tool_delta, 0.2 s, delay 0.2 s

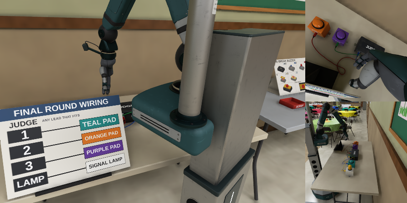R -200 312 791, 0 82 -57, -9 57 82, 42, tips 8 20 123, 21 77 126, 4 76 125. Base. Camera 583, 2 41 91, 100 -4 0

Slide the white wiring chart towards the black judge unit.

R586439518503482479499t500500500m500500500 B500500500
